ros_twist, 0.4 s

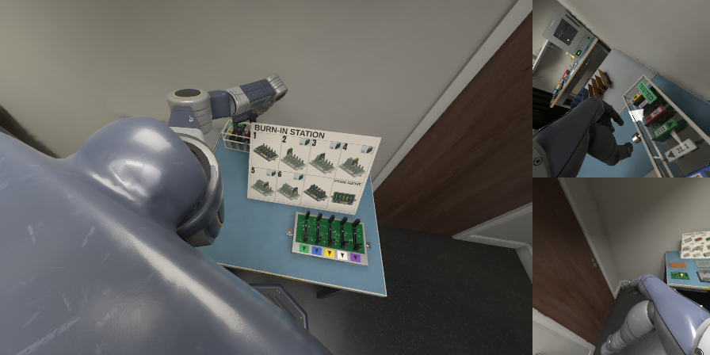R 407 -412 587, 58 48 -67, 61 -79 -4, 96, tips 15 -12 123, 21 106 124, 4 106 125, -13 107 122, -28 104 102. L 452 551 138, -15 -9 -98, 51 -86 0, 21, tips 15 -22 124, 15 -71 125, 6 -44 75, -10 -40 66, -22 -39 60. Base. Head 45 56. Camera 84 51 723, 39 40 -83, 71 -70 0

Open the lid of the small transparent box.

right_twist: {linear: {x: 0.000, y: 0.000, z: 0.000}, angular: {x: 0.00, y: 0.00, z: 0.00}}
right_gripper: {position: 0.096}
right_thumb: {thumb_x: 0.000, thumb_y: 0.000, thumb_z: 0.000}
right_index: {index_x: 0.000, index_y: 0.000, index_z: 0.000}
right_middle: {middle_x: 0.000, middle_y: 0.000, middle_z: 0.000}
right_ring: {ring_x: 0.000, ring_y: 0.000, ring_z: 0.000}
right_little: {little_x: 0.000, little_y: 0.000, little_z: 0.000}
left_twist: {linear: {x: -0.003, y: 0.000, z: -0.021}, angular: {x: 0.00, y: 0.00, z: 0.00}}
left_gripper: {position: 0.021}
left_thumb: {thumb_x: 0.000, thumb_y: 0.000, thumb_z: 0.000}
left_index: {index_x: 0.000, index_y: 0.000, index_z: 0.000}
left_middle: {middle_x: 0.000, middle_y: 0.000, middle_z: 0.000}
left_ring: {ring_x: 0.000, ring_y: 0.000, ring_z: 0.000}
left_little: {little_x: 0.000, little_y: 0.000, little_z: 0.000}
cmd_vel: {linear: {x: 0.000, y: 0.000}, angular: {z: 0.000}}
head: {pan: 0.00, tilt: 0.00}
